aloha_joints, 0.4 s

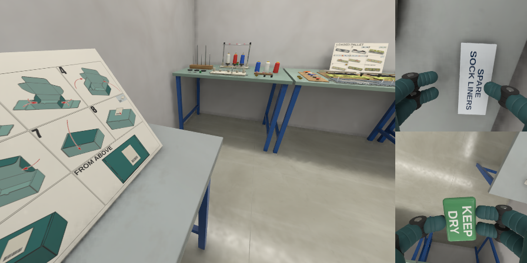R joints 100 77 -54 108 104 -105 -33, 426 -252 1188, 21 0 -98, 0 100 0, 34, tips 0 -27 130, 12 25 130, -12 25 130. L joints 40 93 -77 50 128 -60 -144, 274 751 813, -1 0 -100, 21 98 0, 58, tips 0 38 137, 12 -37 138, -12 -37 137. Torso joints 482. Base. Head 0 32. Camera 197 0 1060, 85 0 -52, 0 -100 0
[0.694, 1.617, -1.339, 0.878, 2.227, -1.041, -2.520, 0.46, 0.000, 0.038, 0.137, 0.012, -0.037, 0.138, -0.012, -0.037, 0.137, 1.751, 1.347, -0.939, 1.886, 1.823, -1.834, -0.568, 0.27, 0.000, -0.027, 0.130, 0.012, 0.025, 0.130, -0.012, 0.025, 0.130, 0.482, 0.000, 0.000, 0.000, 0.001, 0.551]

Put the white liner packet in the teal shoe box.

[0.726, 1.631, -1.412, 0.887, 2.272, -1.022, -2.536, 0.46, 0.000, 0.038, 0.137, 0.012, -0.037, 0.138, -0.012, -0.037, 0.137, 1.752, 1.348, -0.938, 1.887, 1.824, -1.835, -0.568, 0.15, 0.000, -0.024, 0.129, 0.012, 0.022, 0.130, -0.012, 0.023, 0.129, 0.482, 0.001, 0.000, -0.007, 0.001, 0.551]
